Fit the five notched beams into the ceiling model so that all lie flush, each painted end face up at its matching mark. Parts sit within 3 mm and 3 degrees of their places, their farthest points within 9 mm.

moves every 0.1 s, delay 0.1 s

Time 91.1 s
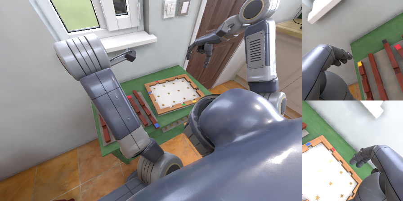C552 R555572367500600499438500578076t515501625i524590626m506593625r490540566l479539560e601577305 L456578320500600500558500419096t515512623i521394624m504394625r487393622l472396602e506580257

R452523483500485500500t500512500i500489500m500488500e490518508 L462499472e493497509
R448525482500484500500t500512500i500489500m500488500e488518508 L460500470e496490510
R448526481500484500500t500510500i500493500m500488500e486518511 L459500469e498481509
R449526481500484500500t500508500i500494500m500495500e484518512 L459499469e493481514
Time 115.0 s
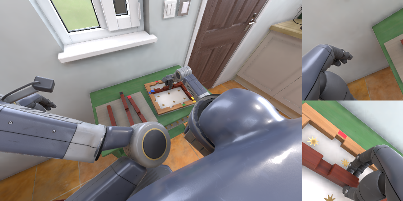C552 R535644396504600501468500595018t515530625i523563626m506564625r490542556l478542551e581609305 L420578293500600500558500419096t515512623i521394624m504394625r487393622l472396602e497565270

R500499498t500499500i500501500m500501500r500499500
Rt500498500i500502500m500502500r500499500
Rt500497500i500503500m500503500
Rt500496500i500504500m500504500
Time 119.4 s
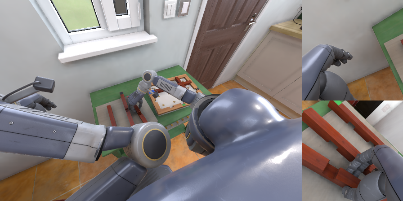C552 R477645347500600500414500448021t515529625i524564626m507565626r491540566l479539560e563604326 L420578293500600500558500419096t515512623i521394624m504394625r487393622l472396602e497566270

Rt501509498i499495499m500498499l500500499
Rt501516496i499492498m499496497r499500497l500500498
R499499498t502521493i498490497m499494496l501500497
R499495498t502520494m499493497
R500488499i498490497m500492497r500500497l501501497
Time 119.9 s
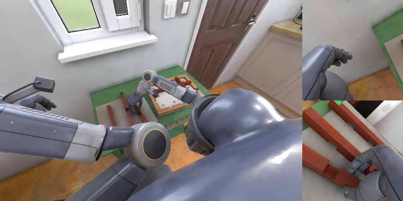C552 R477645347500600500414500448019t515530625i524563625m506564625r490540563l479539558e563604326 L420578293500600500558500419096t515512623i521394624m504394625r487393622l472396602e497566269

R500476499t502518495i499489497
R499468498r500500497l500500498e501486511
R500473499r500501497l500500498e501487510
R500483499e500493505
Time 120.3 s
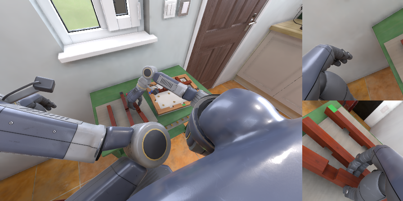C552 R477638347500600500414500448018t514530625i524563626m506564625r490540561l479540555e564601328 L420578293500600500558500419096t515512623i521394624m504394625r487393622l472396602e497566269

R500492499r500501497l500501498e499497502
Re500499501
hold
Rt503518494r500501499l500501499
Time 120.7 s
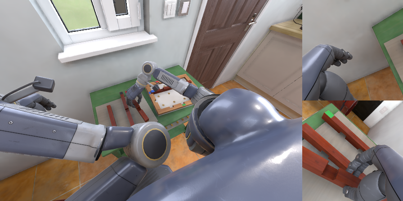C552 R477632347500600500414500448018t514530625i524563626m507564625r490541558l479540553e564599330 L420578293500600500558500419096t515512623i521394624m504394625r487393622l472396602e497565269

hold
R502498501
R507497504499501500500r500501499l500501499
R517494511499503500500
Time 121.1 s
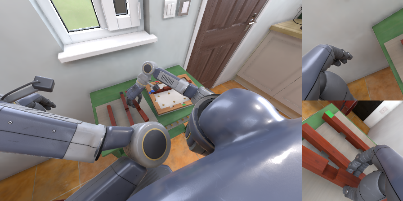C552 R478632347500600500414500448018t515530625i524563626m507564625r490542557l478541552e564598330 L420578293500600500558500419096t515512623i521394624m504394625r487393622l472396602e497565270

R528492519499504500500
R540492528499506500500e520492494
R547493533500507499500e522489493
R550495535500507499500e519490493
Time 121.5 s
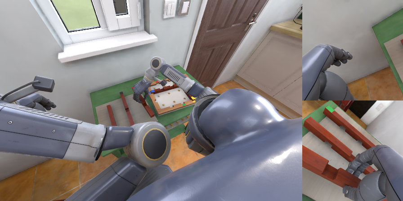C552 R490629356500600498411499454018t515530625i524563626m507564625r490543556l478542551e570597328 L420578293500600500558500419096t515512623i521394624m504394625r487393622l472396602e497565269

R550498535500507500500e516492494
R550501534500507500500e513492496
R547503532500507499500e509492498
R538509526501506499500e505494499
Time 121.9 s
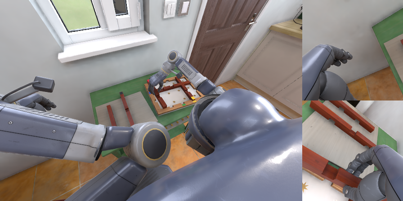C552 R509629370500600498407499463018t515530625i524563626m507564625r490543556l478542551e578593325 L420578293500600500558500419096t515512623i521394624m504394625r487393622l472396602e497565269

R527515518501504499500
R515517510
R505516503500501500500
R501511500
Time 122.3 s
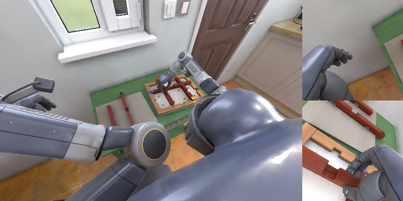C552 R524634380500600498405500470018t515530625i524563626m507564625r490543556l478542551e579593324 L420578293500600500558500419096t515512623i521394624m504394625r487393622l472396602e497565269

R500505499
R499501498
hold
hold
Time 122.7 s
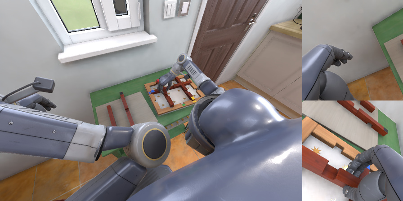C552 R525639381500600498404500470018t515530625i524563626m507564625r490543556l478542551e578594323 L420578293500600500558500419096t515512623i521394624m504394625r487393622l472396602e497565269

hold
R500500499
R500502500500499500500
R500504500
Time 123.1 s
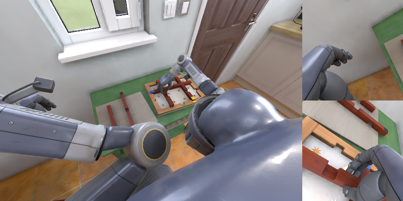C552 R525639381500600498404500470018t515530625i524563626m507564625r490543556l478542551e578594323 L420578293500600500558500419096t515512623i521394624m504394625r487393622l472396602e497565269

R499505499i498488496m499493497
R499505498
R500504498
R500502499
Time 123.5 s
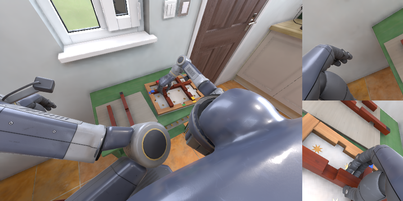C552 R525642381500600498405500470018t515530625i524563626m506564625r490543556l478542551e577595323 L420578293500600500558500419096t515512623i521394624m504394625r487393622l472396602e497565269

hold
hold
hold
R500501499
R500503498
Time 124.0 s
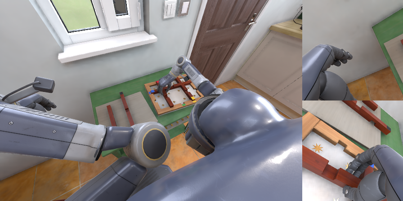C552 R525643381500600498405500470018t515530625i524563626m506564625r490543556l478542551e577595323 L420578293500600500558500419096t515512623i521394624m504394625r487393622l472396602e497565269

R500504498
R500503499t503514496i498491497m500495498
Rt501505499i499497499m500498499
Rt500499500i500501500m500501500
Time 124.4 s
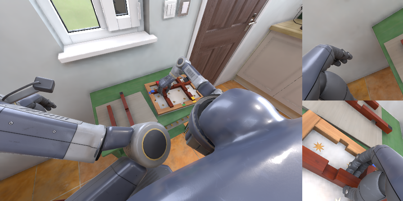C552 R525644381500600498405500470018t515530625i524563626m506564625r490543556l478542551e577596323 L420578293500600500558500419096t515512623i521394624m504394625r487393622l472396602e497565269

Rt500498500i500502500m500502500
Rt500497500i500503500m500503500
Rt500496500i500504500m500504500
Rt500494500i500506500m500506500r500500503l501498502
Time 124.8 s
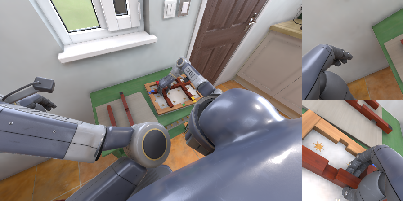C552 R525645381500600498405500470023t514528625i524565626m506566625r490543556l478542551e577596323 L420578293500600500558500419096t515512623i521394624m504394625r487393622l472396602e497565269

Rm500503500r500499504l500499503
Rt501498500r500498507l501498506
Rr500499504l500499503
R500496498r499501504
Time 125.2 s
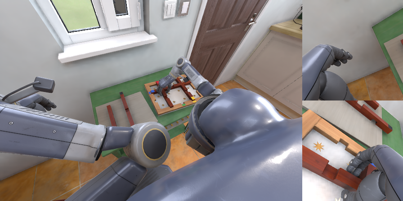C552 R525644381500600498405500470034t515522625i524571626m506571625r490541561l478540555e577596323 L420578293500600500558500419096t515512623i521394624m504394625r487393622l472396602e497565269

R500492498r500500502l500500502
R499484499r500500502
R498478498e504490504
R494476495500499500500r500499501l500500502e504490504
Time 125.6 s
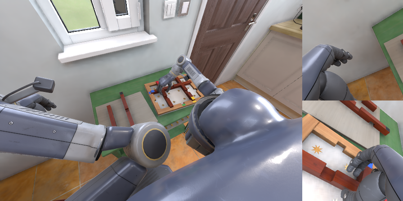C552 R524640381500600498405500470033t515523625i524571626m506571625r490541564l478540558e577595323 L420578293500600500558500419096t515512623i521394624m504394625r487393622l472396602e497565269

R488478490r500499501e503494502
R477485482500499500500l501500501
R467493475501499500500r500500501
R459497469501498500500r500500501
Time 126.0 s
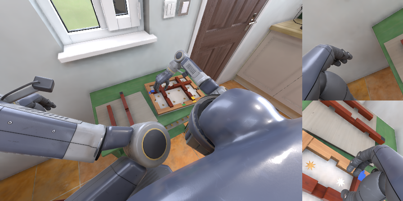C552 R517632376500600499405500468033t515523625i524571626m506571625r490540565l478540559e579593324 L420578293500600500558500419096t515512623i521394624m504394625r487393622l472396602e497565270

R454499466500498500500e491510500
R452499464500498501500e489508502
R452499464500498501500e487508504
R452500465500498501500e483508506
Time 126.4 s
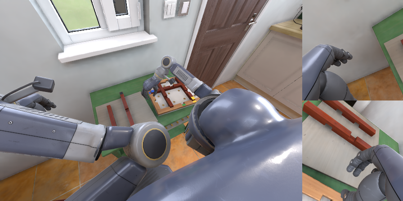C552 R497632361500600499406500465033t515523625i524571626m506571625r490540566l479540559e575597323 L420578293500600500558500419096t515512623i521394624m504394625r487393622l472396602e497565270

R453501465501498500500e480507508
R453504465501498500500e478507508
R455507466500498501500e477507508
R462509471500498501500e479506506
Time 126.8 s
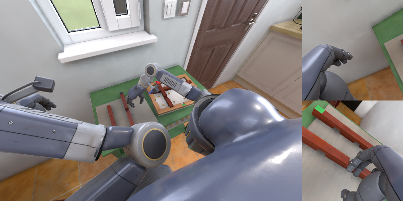C552 R476633347501600500407501462033t515523625i524571626m506571625r490540566l479540559e567600327 L420578293500600500558500419096t515512623i521394624m504394625r487393622l472396602e497565270

R471510477
R482507486
R492504493500499501500
R497501497
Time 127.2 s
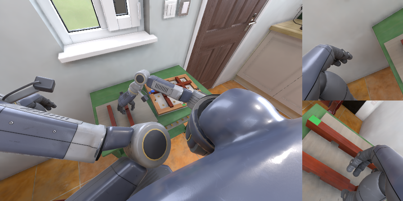C552 R465637338500600500408500461033t515523625i524571626m506571625r490540566l479540559e559603329 L420578293500600500558500419096t515512623i521394624m504394625r487393622l472396602e498565269

hold
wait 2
R500502499
R501506499
R501513499
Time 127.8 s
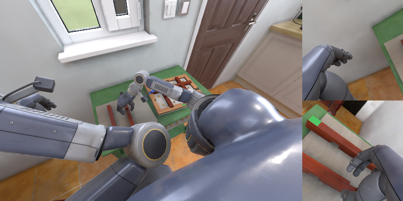C552 R465638338500600500408499460033t515523625i524571626m506571625r490540566l479540559e559603329 L420578293500600500558500419096t515512623i521394624m504394625r487393622l472396602e498565269

R500518498t500505500i500495500m500496500
R500515498t500506500i500494500
R500509499t500506500i500494500m500495500
Rt500506499i500494499m500495500
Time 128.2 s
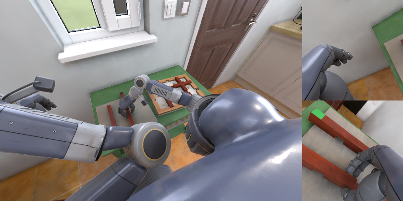C552 R465644338500600500408499460027t515526625i524568626m506568625r490540566l479540559e559606326 L420578293500600500558500419096t515512623i521394624m504394625r487393622l472396602e498565269

Rt500505499i500494499m500495500
Rt500500499i500499500m500498500
Rt500506498i499497499m500498499r500500499
R500500499t501514496i499495498m500496498r500500497l500500498
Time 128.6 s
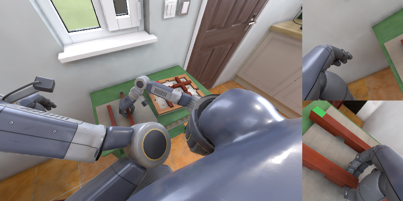C552 R465645338500600500408499460021t515528624i524564626m506564626r490540566l479540559e559607326 L420578293500600500558500419096t515512623i521394624m504394625r487393622l472396602e498565269

Rt502519495i499492498m500494497
Ri499492498r500500497l501500497
R499498499m499493497r500500497
R499494499t501516495i498491497r500500497l501500498
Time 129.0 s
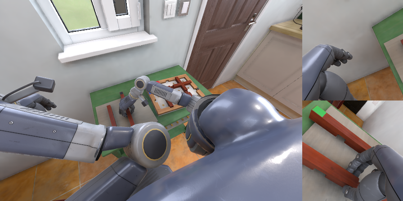C552 R465645338500600500408499460019t515531624i524564625m507564625r490540563l479540557e559607326 L420578293500600500558500419096t515512623i521394624m504394625r487393622l472396602e497565269

R500488499r500500497l500500498
R500477498r500500497l500500498e501488510
R500469498
R500473499r500501497l500501498
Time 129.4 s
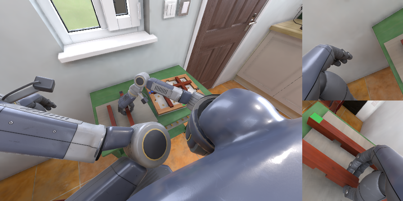C552 R465638338500600500408500460019t515531624i523564625m506564625r491540559l479540554e559604328 L420578293500600500558500419096t515512623i521394624m504394625r487393622l472396602e498565269

R500483499
R500492499
Rr499501499l500501498
hold
